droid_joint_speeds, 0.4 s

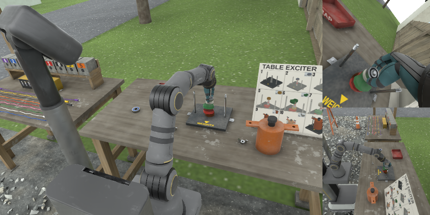R joints -3 22 -10 83 11 38 -12, 603 -24 941, 0 0 -100, 100 0 0, 30, tips 13 17 104, 20 60 105, 5 60 105. Torso joints 428. Base. Camera -332 -270 1532, 73 41 -54, 41 -90 -13

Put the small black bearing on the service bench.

[-0.01, -0.02, -0.01, -0.10, -0.02, 0.12, 0.03, 0.82, -0.001, -0.011, 0.005, 0.000, 0.003, 0.002, 0.000, 0.004, 0.001, 0.000, 0.000, 0.000, 0.000]
